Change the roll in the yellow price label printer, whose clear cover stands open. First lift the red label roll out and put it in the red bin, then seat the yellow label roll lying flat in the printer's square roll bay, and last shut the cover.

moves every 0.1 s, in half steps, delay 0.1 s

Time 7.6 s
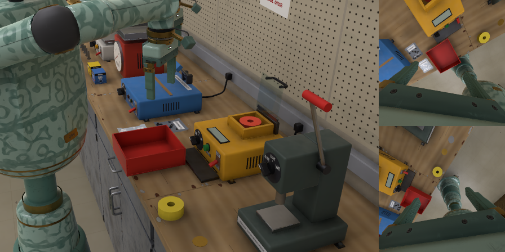C527 R483611513500600501462501408110e436557458 L486613603501600500463500407110e450578662

hold
R498506500 L500504498
R500520500e496504502 L500520498e504526498
R500536498e496516504 L500536498e508550498
R500548500e498530502 L500550498e506562498
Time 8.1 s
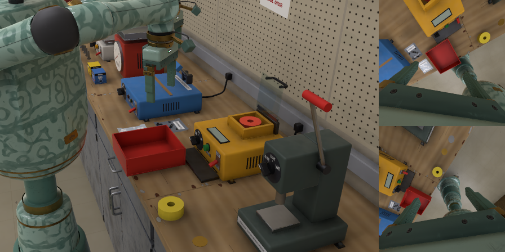C527 R483614513500600501462501408110e436558458 L486616603501600500463500407110e451580662

R500550500e500536500 L500554498498502500500e504560500
R500550500e502536500 L498552498e502558500
R498540500e500534500 L498542498e504552498
R498526500e498524500 L498526498e506540498
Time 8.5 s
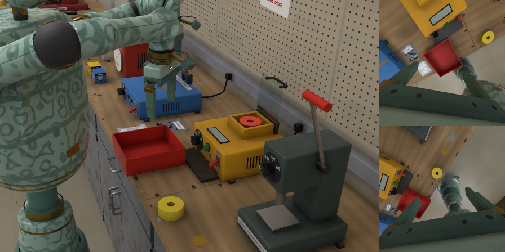C527 R483625513500600501462500408110e436565459 L486627603501600499463500407110e451593662

Re500508500 Le504522498
R498498500
hold
L498500500
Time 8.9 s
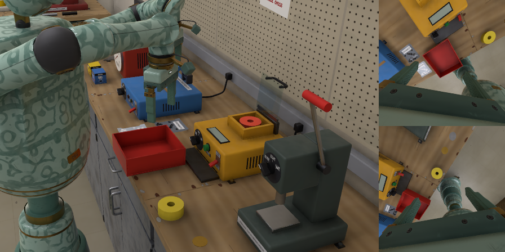C527 R483626513500600501462501408110e435568459 L486629603501600499463500407110e452598661

hold
L508502500500500500480
L530510500
L556518499
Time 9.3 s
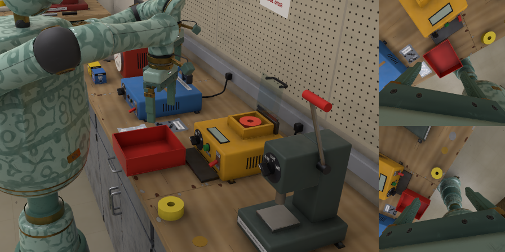C527 R483627513500600501462501408110e436568459 L487629603501600500463500407090e453598661

L580526501
L596532501
L604534501
L604532501
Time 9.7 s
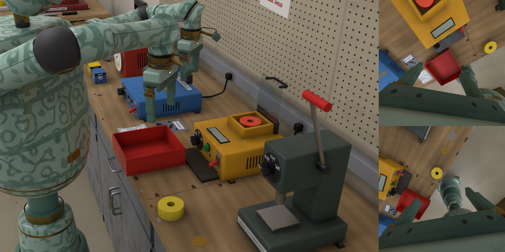C527 R483627513500600501462501408110e436568459 L505635603500600500463500407090e459599657

L602532501498502498500
L602532501
L604532501
L604536503
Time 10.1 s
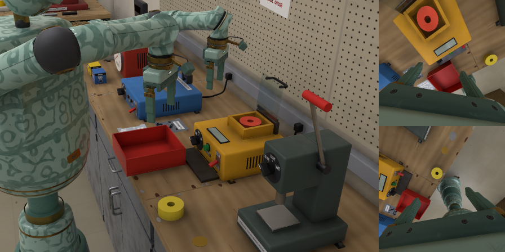C527 R483627513500600500462501408110e436568459 L527642604499600499462499408090e470601648

L598544503
L590554503
L574564507
L556566507
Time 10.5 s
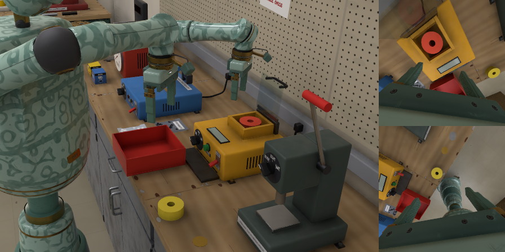C527 R483627513500600501462501408110e436568459 L547653605498600499462499408090e481605634

L534554508
L518536506
L508516504
hold
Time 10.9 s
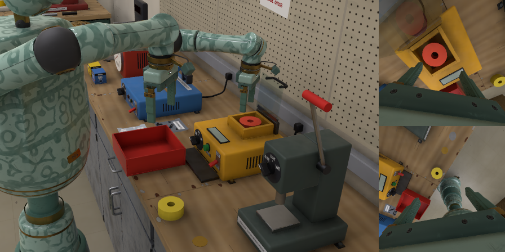C527 R483627513500600501462501408110e436568459 L553663606499600500462499408090e485610627

hold
hold
hold
L510512510
L518526522500498498500
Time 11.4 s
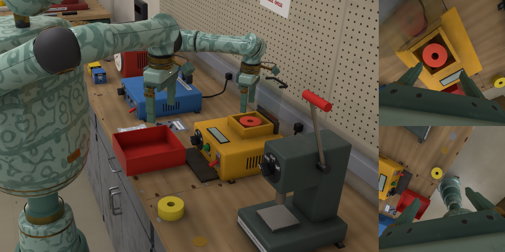C527 R483627513500600501462501408110e436568459 L553663606500600500462500408090e485610627

R500500500 L522538524
L520544522500498498500
L512548510
L504548504
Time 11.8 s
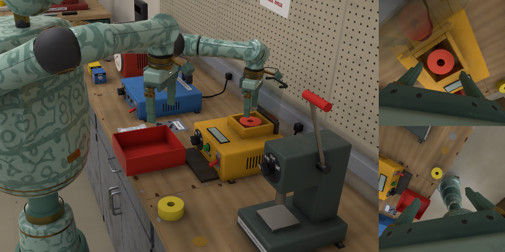C527 R483627513500600501462501408110e436568459 L557671611500600500463500407090e486613622

L500544500
L500536500
L498530500
L498524500
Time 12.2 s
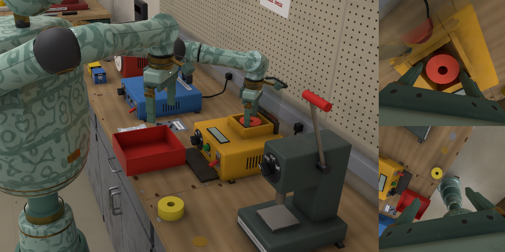C527 R483627513500600501462501408110e436568459 L558680612500600500463500407090e487617619

L498514500
L500504500
hold
L500498500500500500474
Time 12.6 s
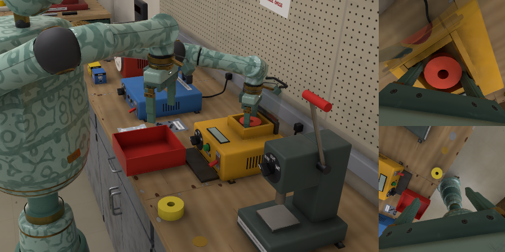C527 R483627513500600501462501408110e436568459 L558684612500600500463500407090e487619618

hold
hold
hold
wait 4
L498498498
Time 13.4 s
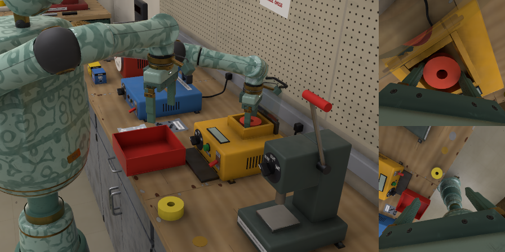C527 R483627513500600501462501408110e436568459 L558684612500600500463500407079e487619618

hold
hold
hold
R492480482 L498472500e500480512
R484458462 L498444500
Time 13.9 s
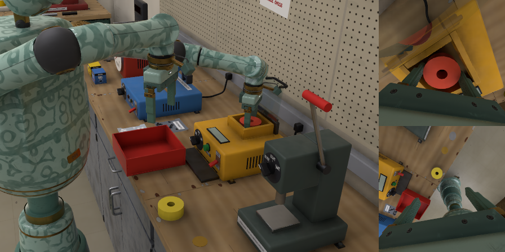C527 R483627513500600501462501408110e436568459 L558684611500600500463500407079e487619618

R478442448 L494420500
R475440444 L488416498
R480450454 L460440498
R486466468 L428472497
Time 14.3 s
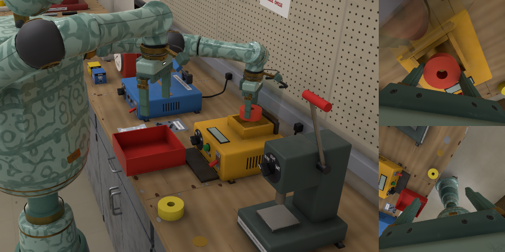C527 R479616503501600501462501408110e429562451 L557669611501600500463500407079e486612624

R492482486 L404500495500500502500
L392516493
L388524491498500504500
L390524491
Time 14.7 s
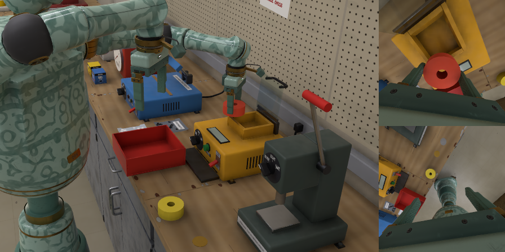C527 R477612499500600501462501408110e426559449 L539667610502600501463502407079e475611642

L392524491
L390526491500500504500
L390526491
L390524491
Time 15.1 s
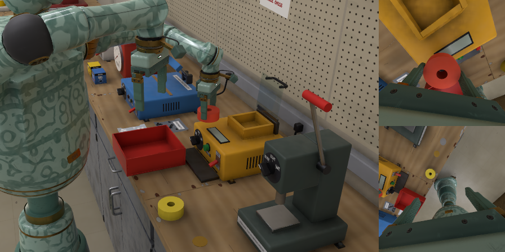C527 R477612499500600501462501408110e426559449 L517673608501600501463501407079e463609654

R498500498 L390524491
L392524491
L392526491
L394530493
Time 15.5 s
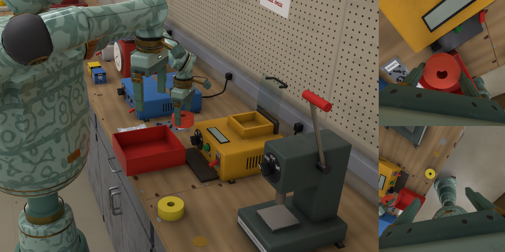C527 R477612499500600501462501408110e426560448 L494678606501600501463501407079e453605661

L402536493
L414542493
L438538495
L462526496
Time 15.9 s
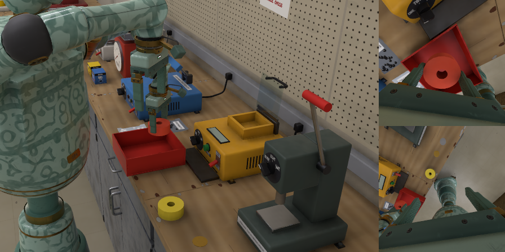C527 R477612499500600501462501408110e426559448 L474686604501600501462501407079e447603664

L482512498
L492504498500498502500
hold
L500498500500500500500
